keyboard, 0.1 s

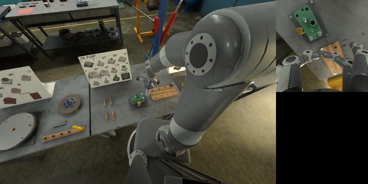R 87 657 392, 1 100 0, 26 0 97, 5, tips 0 -16 158, 30 95 176, 0 13 161, -30 99 175. Base. Head 8 60. Camera 791, 0 87 50, 100 0 0

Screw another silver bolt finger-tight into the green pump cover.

> a20 s3 q7 x5
